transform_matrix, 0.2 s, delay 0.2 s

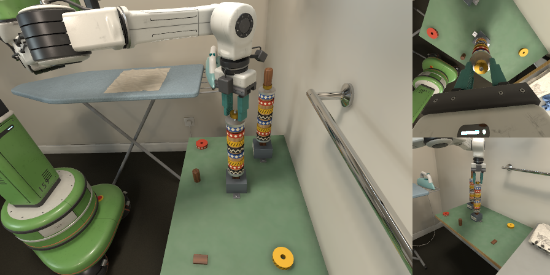R 919 -143 307, 0 0 -100, 77 -64 0, 38. Base. Camera 904 -669 640, -11 78 -62, 99 7 -9
matrix: 0.639 0.769 0.001 0.919 0.769 -0.639 -0.001 -0.143 0.000 0.002 -1.000 0.307; gripper: 0.038
base: 0.000 0.000 0.000

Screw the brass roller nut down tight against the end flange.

matrix: -0.015 1.000 0.003 0.918 1.000 0.015 -0.001 -0.143 -0.001 0.003 -1.000 0.307
